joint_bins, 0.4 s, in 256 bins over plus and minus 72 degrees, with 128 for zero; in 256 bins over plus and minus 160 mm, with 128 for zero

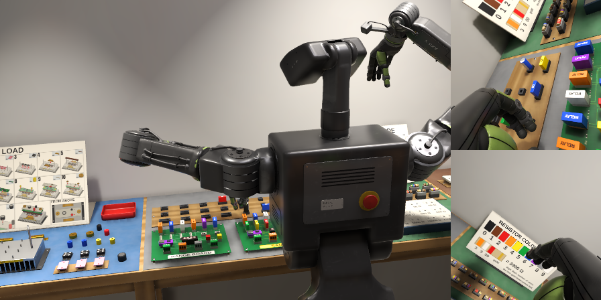R joints 132 58 -82 99 -85 102 -138, 425 -284 469, 0 0 -100, 100 0 0, 96, tips 15 -12 123, 21 106 124, 4 106 125, -13 107 122, -28 104 102. L joints 97 53 -117 106 81 -28 9, 490 160 64, 3 -3 -100, -66 75 -4, 18, tips 15 -30 124, 24 -63 125, 6 -63 125, -10 -41 64, -22 -40 58. Torso joints 447. Base. Camera -997 371 753, 94 -11 -31, -13 -99 -5

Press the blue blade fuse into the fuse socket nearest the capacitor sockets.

128 128 127 128 128 127 128 255 128 128 128 128 128 128 128 128 128 128 128 128 128 128 128 105 109 159 130 71 83 211 45 128 128 128 128 128 128 128 128 128 128 129 129 128 128 129 129 128 128 128
